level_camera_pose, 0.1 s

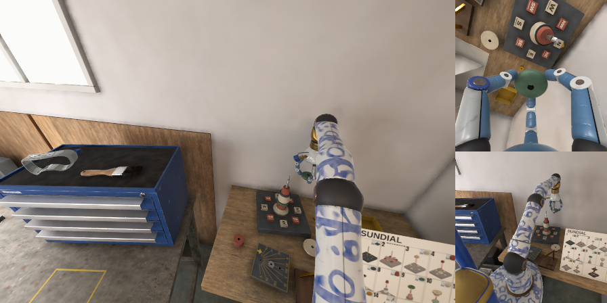R 365 481 559, 1 100 1, 22 -1 97, 52, tips 0 -34 146, 29 16 146, -30 17 146. Base. Camera 771, 0 53 85, 100 0 0
R591620390501600501522499597052t500500500i500500500m500500500 B500500500

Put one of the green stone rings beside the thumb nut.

R601631388501600500533500595037t500511497i486493495m514492495
